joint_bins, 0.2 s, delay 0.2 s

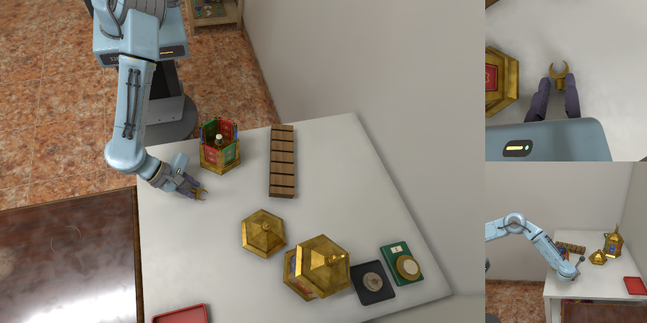R joints -20 70 -34 78 -56 -72 -104, 744 139 25, 38 64 -67, 86 -51 -1, 25. Torso joints 515. Camera 1030 180 707, -45 15 -88, 24 97 5

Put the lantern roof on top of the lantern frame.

120 130 125 109 127 151 148 147 128
